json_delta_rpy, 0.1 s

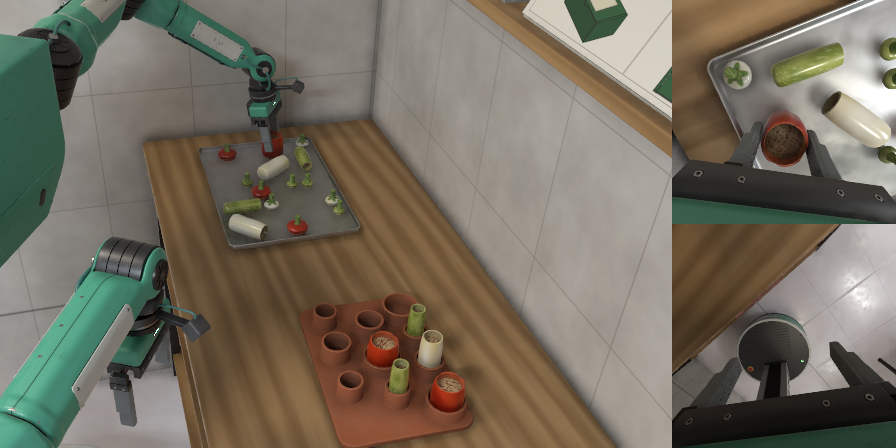R 396 -150 1040, 0 0 -100, 0 -100 0, 110. L 315 831 895, 18 -1 -98, -4 -100 0, 52. Base. Camera 767 -844 1854, -13 81 -57, 98 19 5

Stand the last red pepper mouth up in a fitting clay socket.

{"left": {"grip": 0.44}}
